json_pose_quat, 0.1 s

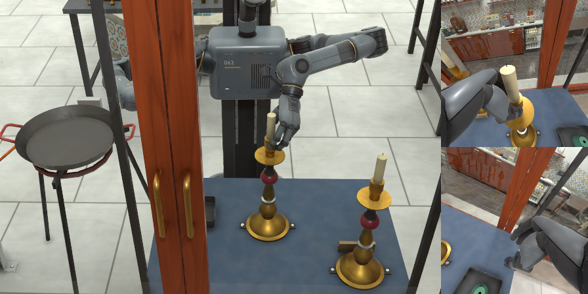R 653 -227 265, 3 25 -97, 100 -9 1, 40, tips 17 18 124, 26 75 125, 6 75 125, -13 41 67. L 629 54 353, 11 -45 -89, -97 -25 1, 27, tips 16 -26 123, 26 -70 124, 6 -71 124, -13 -41 59. Base. Camera 1890 -48 1314, -79 -3 -61, -1 100 -3
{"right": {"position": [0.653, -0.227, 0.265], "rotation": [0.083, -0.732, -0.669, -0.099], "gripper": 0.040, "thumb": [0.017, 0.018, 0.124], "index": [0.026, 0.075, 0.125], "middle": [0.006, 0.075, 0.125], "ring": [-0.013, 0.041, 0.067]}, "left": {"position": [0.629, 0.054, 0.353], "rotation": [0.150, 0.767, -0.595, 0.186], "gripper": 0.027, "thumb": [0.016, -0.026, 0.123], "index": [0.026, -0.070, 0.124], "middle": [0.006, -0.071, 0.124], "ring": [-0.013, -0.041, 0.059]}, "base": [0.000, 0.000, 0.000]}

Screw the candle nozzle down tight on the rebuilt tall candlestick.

{"right": {"position": [0.654, -0.228, 0.265], "rotation": [0.084, -0.733, -0.668, -0.100], "index": [0.026, 0.076, 0.125], "middle": [0.006, 0.076, 0.125], "ring": [-0.013, 0.041, 0.066]}, "left": {"position": [0.630, 0.053, 0.354], "rotation": [0.183, 0.635, -0.734, 0.159], "gripper": 0.013, "thumb": [0.021, -0.059, 0.111], "index": [0.024, -0.052, 0.119], "middle": [0.006, -0.054, 0.118], "ring": [-0.013, -0.041, 0.058]}, "base": [0.000, 0.000, -0.001]}
